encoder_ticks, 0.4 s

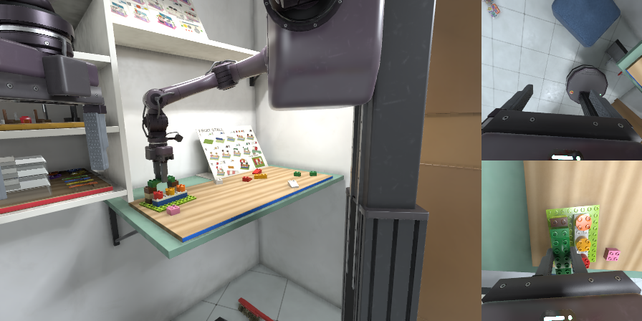R joints 84 33 -105 73 -71 1 68, 554 -214 100, 1 0 -100, -89 46 0, 30. L joints -9 114 6 130 -71 15 135, 346 352 259, 0 0 -100, 0 -100 0, 110. Torso joints 805. Base. Camera 100 560 308, 19 -97 -17, -98 -19 -4
3009,2427,854,2874,1241,2056,2817,30,1940,3349,2112,3522,1244,2224,3589,110,805,0,0,2048

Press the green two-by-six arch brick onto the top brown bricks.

3009,2436,856,2890,1240,2051,2823,41,1949,3347,2107,3526,1240,2224,3589,110,805,0,0,2048
